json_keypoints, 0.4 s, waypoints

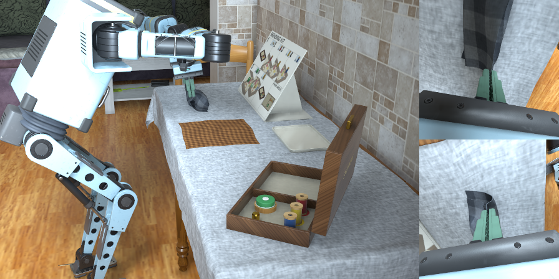R 425 -87 67, 13 -5 -99, -94 32 -13, 3. L 488 107 67, 12 -4 -99, -94 32 -13, 3. Base. Camera -386 -1865 658, 42 83 -37, 89 -45 -1
{"right": {"points": [409.8, -81.4, 186.3, 435.5, -90.8, 68.9, 414.1, -83.6, 65.8]}, "left": {"points": [473.4, 111.3, 185.8, 477.1, 110.5, 65.4, 498.6, 103.3, 68.2]}, "base": [0.0, 0.0, 0.000]}

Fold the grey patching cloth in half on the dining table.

{"right": {"points": [365.6, -66.2, 147.5, 393.7, -76.1, 30.6, 369.8, -68.1, 27.0]}, "left": {"points": [430.3, 125.8, 147.5, 431.5, 125.5, 26.8, 455.4, 117.6, 29.7]}, "base": [-0.1, 0.2, 0.000]}
